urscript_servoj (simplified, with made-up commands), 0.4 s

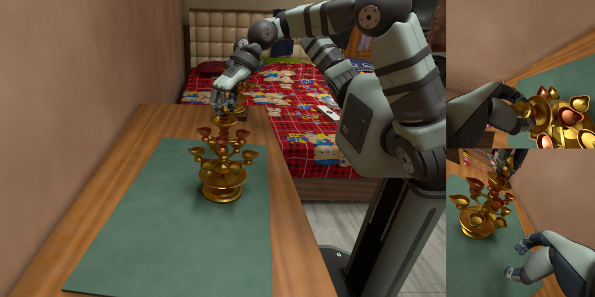R joints 149 49 45 112 40 -23 -49, 481 -178 208, -9 12 -99, 84 55 -1, 35, tips 13 16 104, 20 63 105, 5 63 105, -8 34 55. L joints 155 -11 52 85 72 -36 23, 490 21 276, 0 0 -100, -83 -56 1, 23, tips 13 -18 104, 20 -56 105, 5 -53 105, -8 -34 55. Torso joints 618. Base. Camera 508 693 547, -2 -87 -50, -100 1 2
right: servoj([2.6035, 0.8491, 0.7822, 1.9538, 0.7045, -0.4010, -0.8613])
right: rq_move(145)
right: set_thumb([0.013, 0.016, 0.104])
right: set_index([0.020, 0.063, 0.105])
right: set_middle([0.005, 0.063, 0.105])
right: set_ring([-0.008, 0.034, 0.055])
left: servoj([2.6988, -0.1898, 0.9091, 1.4816, 1.2502, -0.6301, 0.3976])
left: rq_move(181)
left: set_thumb([0.013, -0.018, 0.104])
left: set_index([0.020, -0.056, 0.105])
left: set_middle([0.005, -0.053, 0.105])
left: set_ring([-0.008, -0.034, 0.055])
set_torso([0.618])
set_base([0.000, 0.000, 0.0000])

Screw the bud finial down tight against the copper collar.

right: servoj([2.6043, 0.8501, 0.7820, 1.9547, 0.7049, -0.4010, -0.8610])
right: rq_move(144)
right: set_thumb([0.013, 0.015, 0.104])
right: set_index([0.020, 0.062, 0.105])
right: set_middle([0.005, 0.063, 0.106])
left: servoj([2.7089, -0.1306, 0.9284, 1.5463, 1.1865, -0.5731, 0.3464])
left: rq_move(233)
left: set_thumb([0.013, -0.024, 0.103])
left: set_index([0.019, -0.053, 0.105])
left: set_middle([0.005, -0.049, 0.104])
